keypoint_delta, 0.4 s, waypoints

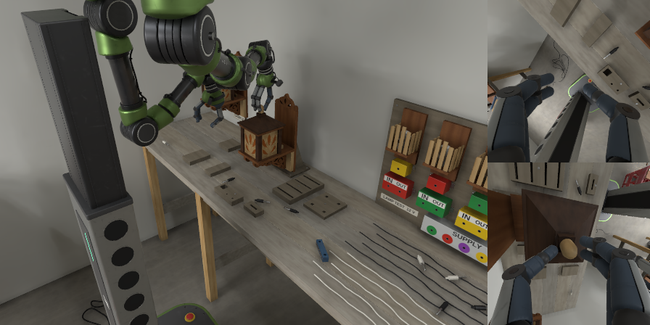R 60 564 1448, -17 96 -20, -62 -26 -74, 33, tips 0 -25 145, 12 24 146, -12 25 147. L -170 596 1392, -34 93 16, 89 37 -26, 44, tips 0 31 145, 12 -30 146, -12 -30 146. Base. Camera 1711, -1 50 87, 100 3 0

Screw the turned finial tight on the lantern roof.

R493500505506501503523499481t500499500i500501500m500500500 L500500500496498501504502498t500499500i500500500m500500500 B500500500
